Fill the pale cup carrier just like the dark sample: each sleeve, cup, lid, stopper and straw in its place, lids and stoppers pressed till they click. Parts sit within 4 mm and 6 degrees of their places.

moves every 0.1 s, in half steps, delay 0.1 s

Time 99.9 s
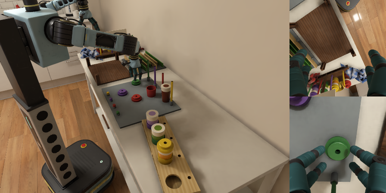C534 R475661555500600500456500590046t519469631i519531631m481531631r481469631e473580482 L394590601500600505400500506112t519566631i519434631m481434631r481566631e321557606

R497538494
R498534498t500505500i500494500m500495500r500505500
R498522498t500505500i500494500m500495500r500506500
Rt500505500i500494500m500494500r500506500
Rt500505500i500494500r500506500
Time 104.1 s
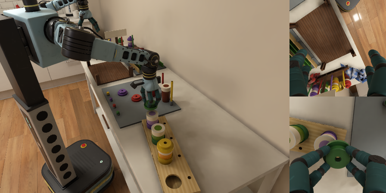C534 R502636437500600501456499590027t520479630i519522631m481524631r481477631e444549398 L394590600500600505400500506112t519566631i519434631m481434631r481566631e321557606

R529484366
R526488375
R522496393
R516504420
R509508449
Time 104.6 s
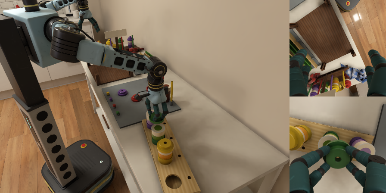C534 R508634412500600501456499590027t520479630i519522631m481524631r481477631e440549396 L394590600500600505400500506112t519566631i519434631m481434631r481566631e321557606

R503506474
hold
hold
Rt499513496i501476490m501475490r501525490
hold
hold
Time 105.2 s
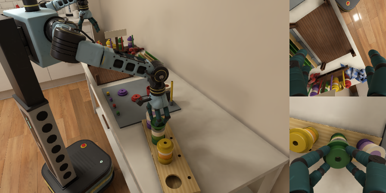C534 R509635409500600500456500590027t519479630i519522631m481524631r481477631e440549396 L394590600500600505400500506112t519566631i519434631m481434631r481566631e321557606

hold
R496498502
hold
R496498502
hold
Ri501476491m501475490r501524490
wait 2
R496512500
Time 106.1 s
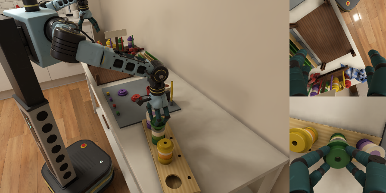C534 R509635409500600500456500590027t519479630i519522631m481524631r481477631e440549396 L394590600500600505400500506112t519566631i519434631m481434631r481566631e321557606

R496526500t499513496i501476490m501475490r501524490
R496534500i501476491m501475490r501524490
R498534500i501476491m501475490r501524490
R498530500i501476491m501475490r501524490
R498526500i501476491m501475490r501524490
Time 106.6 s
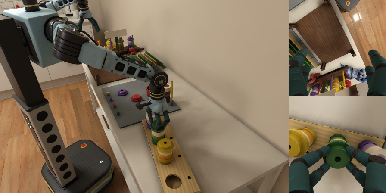C534 R509642409500600500456500590027t519478630i519522631m481524631r481477631e442550396 L394590600500600505400500506112t519566631i519434631m481434631r481566631e321557606

R496524500i501476491m501475490r501524490
R496522500i501477491m501475490r501524490
R498518500i501477491m501476491r501524491
Ri501477491m501476491r501525491
R500506498t499515495r500524491
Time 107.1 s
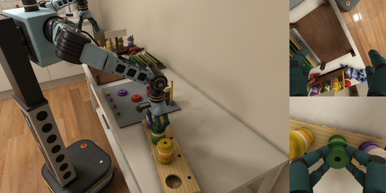C534 R508644410501600500456501590027t519478630i519521630m481524631r481477631e444551397 L394590601501600505400500506112t519566631i519434631m481434631r481566631e321557606

R498496498
R498486498
R498478498
R496478500
R494484501
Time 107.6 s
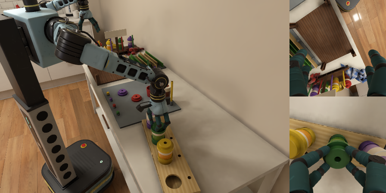C534 R509642409500600500456500590027t519478630i519521631m481524631r481477631e442550396 L395590600500600505400500506112t519566631i519434631m481434631r481566631e321557606

hold
hold
hold
hold
R498496500
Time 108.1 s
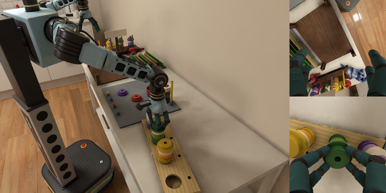C534 R508641409500600500456500590027t519478630i519521631m481524631r481477631e442550396 L395590600500600505400500506112t519566631i519434631m481434631r481566631e321557606

Re498508498
R498502500
R498512500
R498516500t500507498i500488497m500488497r500513497
Rt500500501i500501500m500501500r500501500
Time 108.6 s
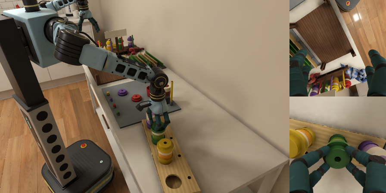C534 R509643410500600500456500590027t519478630i519521631m481524631r481477631e442551396 L394590600500600505400500506112t519566631i519434631m481434631r481566631e321557606

Rt500498500i500502500m500502500r500498500
Rt500496500i500504500m500504500r500496500
Rt500496500i500503500m500504500r500496500
Rt500497500
Rt500498500i500503500m500501500
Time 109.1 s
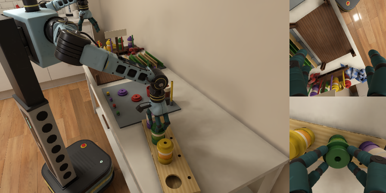C534 R508643410500600500456500590037t519473631i519526631m481529631r481472631e442551397 L394590600500600505400500506112t519566631i519434631m481434631r481566631e321557606

Rt499498500i500503500
Rt499498500r500499500
hold
R496488502t500496500i500504500m500503500r500497500
R494468505r500497500
R490454517
R479454534
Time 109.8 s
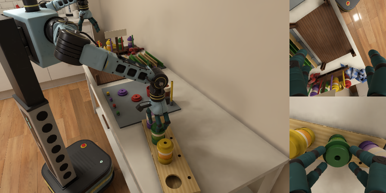C534 R508641410500600500456500590047t519468631i519531631m481531631r481469631e441550396 L394590600500600505400500506112t519566631i519434631m481434631r481566631e321557606

R466468562t500501500i500499500m500499500
R453484589i500499500m500499500
R445500610
R440510621e508500503
R436514627502500502500
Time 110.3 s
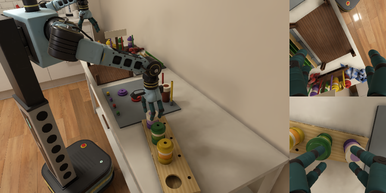C534 R501636426501600499456501590046t519469631i519531631m481531631r481469631e439547396 L394590600500600505400500506112t519566631i519434631m481434631r481566631e321557606

R434516627
R434520625
R436524625
R436528625
R436528625
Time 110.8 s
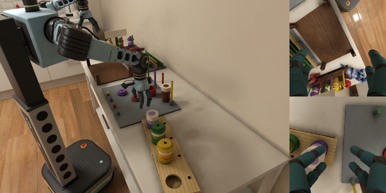C534 R489640450500600499456501590046t519469631i519531631m481531631r481469631e446549398 L394590600500600505400500506112t519566631i519434631m481434631r481566631e321557606

R436530623
R436530623
R436530623
R436530625
R436530623
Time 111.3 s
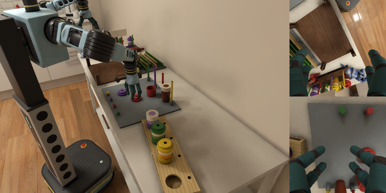C534 R476647476500600500456500590046t519469631i519531631m481531631r481469631e462556410 L394590600500600505400500506112t519566631i519434631m481434631r481566631e321557606

R436528623e569552610
R436528623
R438528623
R439530619
R443530610
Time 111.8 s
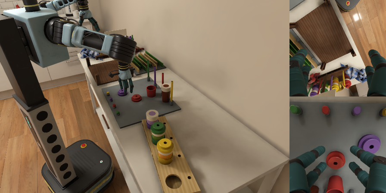C534 R463653503500600499456501590046t519469631i519531631m481531631r481469631e477568434 L394590601500600505400500506112t519566631i519434631m481434631r481566631e321557606

R453530591
R464530566
R478524538
R490514517
hold
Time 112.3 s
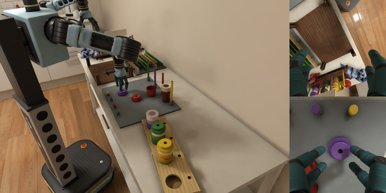C534 R454660521500600500456500590046t519469631i519531631m481531631r481469631e479577455 L394590601500600505400500506112t519566631i519434631m481434631r481566631e321557606

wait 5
R500500498
hold
hold
R500516498
R500530498t500505500i500495500m500495500r500505500
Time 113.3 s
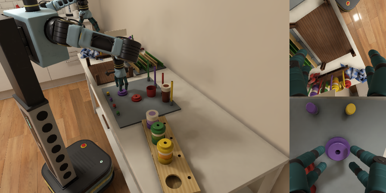C534 R454661522500600500456500590046t519469631i519531631m481531631r481469631e479577455 L394590601500600505400500506112t519566631i519434631m481434631r481566631e321557606

R500538498
R500534498t500505500i500495500m500495500r500505500
R498524498t500505500i500495500m500495500r500505500
Rt500505500i500495500m500495500r500505500
Rt500499500i500495500m500501500r500505500
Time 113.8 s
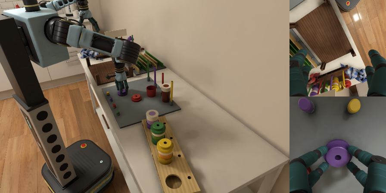C534 R454667522500600500456500590035t519475631i519526631m481526631r481474631e478580456 L394590601500600505400500506112t519566631i519434631m481434631r481566631e321557606

Rt500501500i500499500m500499500r500501500
Rt500507498i500490497m500489497r500510497
R500498498t500514496i500481494m500479494r500518494
R500486498t500517494i500475490m500474490r500525490
R500470498r500524491
R498458498
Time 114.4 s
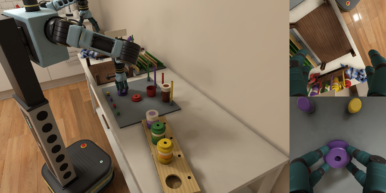C534 R454667522500600500456500590029t519478630i519522631m481524631r481477631e478579456 L394590601500600505400500506112t519566631i519434631m481434631r481566631e321557606

R498458498
R498470498
hold
hold
hold
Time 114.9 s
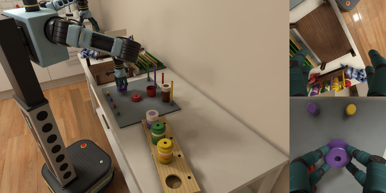C534 R454660521500600500456500590028t519478630i519522631m481524631r481477631e479577454 L394590601500600505400500506112t519566631i519434631m481434631r481566631e321557606

hold
R510492479
R522486458e504474457
R539476426
R551470404
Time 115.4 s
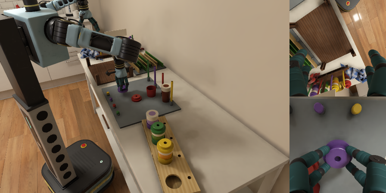C534 R457658516500600500456500590028t519478630i519522631m481524631r481477631e479574448 L394590601500600505400500506112t519566631i519434631m481434631r481566631e321557606

R559464390
R563462381
R564462381
R564462381
R566462381
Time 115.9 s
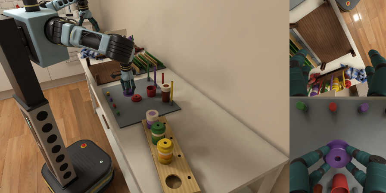C534 R471651492500600501456499590028t519478630i519522631m481524631r481477631e471563422 L394590600500600505400500506112t519566631i519434631m481434631r481566631e321557606

R564462379
R564460379
R564460381e424466427
R564460381e428468441
R564462381e433478452
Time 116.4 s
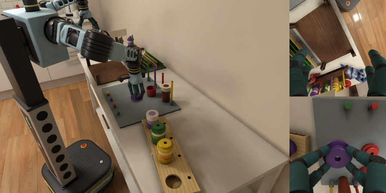C534 R484643469500600501456499590028t519478630i519522631m481524631r481477631e459554407 L394590600500600505400500506112t519566631i519434631m481434631r481566631e321557606

R564462381
R564462381
R561464387
R554470398
R542484417
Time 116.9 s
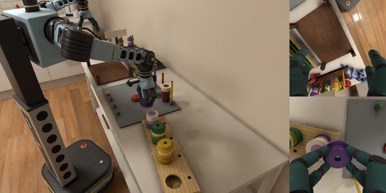C534 R498635443499600501456499590028t519478630i519522631m481524631r481477631e444549398 L394590600500600505400500506112t519566631i519434631m481434631r481566631e321557606

R530496441
R517502466
hold
hold
hold
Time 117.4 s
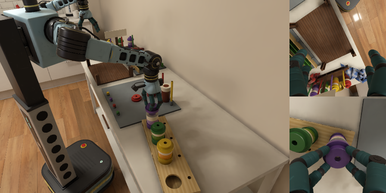C534 R503635435500600501456499590028t519478630i519522631m481524631r481477631e443549397 L394590600500600505400500506112t519566631i519434631m481434631r481566631e321557606

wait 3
R496498500t499514496i501477491m501476491r501523491
hold
hold
R496498500
hold
Ri501477491m501476491r501523491
Ri501477491m501476491r501523491
R498506500i501477491m501476491r501523491e502508500
R498520500i501477491m501476491r501523491e506512501
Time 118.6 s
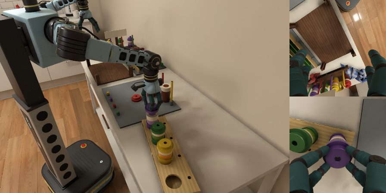C534 R502635435500600500456500590028t519477630i519522631m481524631r481477631e443549397 L394590600500600505400500506112t519566631i519434631m481434631r481566631e321557606

R498532502i501477491m501476491r501523491
R498534502i501477491m501476491r501523491
R498532500i501477491m501476491r501523491
R498528498i501477491m501476491r501523491
R496526500i501477491m501476491r501523491
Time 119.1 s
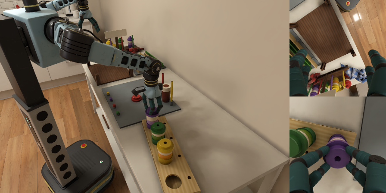C534 R503642435500600500456500590028t519477630i519522631m481524631r481477631e446551398 L394590600500600505400500506112t519566631i519434631m481434631r481566631e321557606

R496524500i501477491m501476491r501523491
R498518500i501477491m501476491r501523491
R498518498i501478491m501476490r501523491
R498510500
R498500498
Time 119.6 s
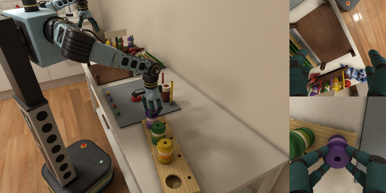C534 R502644435500600500456500590028t519477630i519521630m481523630r481477630e447551399 L394590601501600505400500506112t519566631i519434631m481434631r481566631e321557606

R498490498
R498480498
R498476500
R496480500
hold
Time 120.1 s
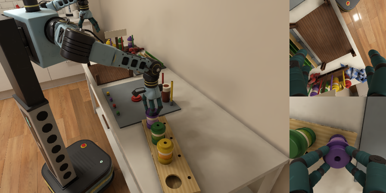C534 R502641435500600500456500590028t519477630i519522630m481523630r481477630e445550398 L394590600500600505400500506112t519566631i519434631m481434631r481566631e321557606

hold
R498496500
hold
hold
L478514496
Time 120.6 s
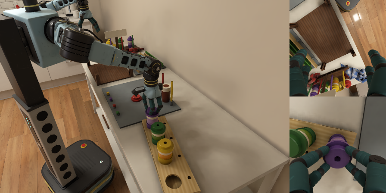C534 R502641435500600500456500590028t519477630i519522630m481523630r481477630e445550398 L395590600500600505400500506112t519566631i519434631m481434631r481566631e321557606

L459530492e457500496
L438550486e433504491
L430558483
L434554482
L448542487
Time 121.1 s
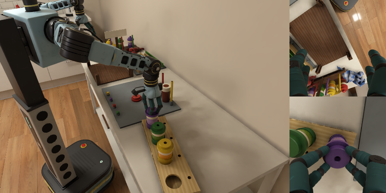C534 R502641435500600500456500590028t519477630i519522630m481523630r481477630e445550398 L384599598501600505400501506112t519566631i519434631m481434631r481566631e309558604

L467524493
hold
L494504499
hold
hold
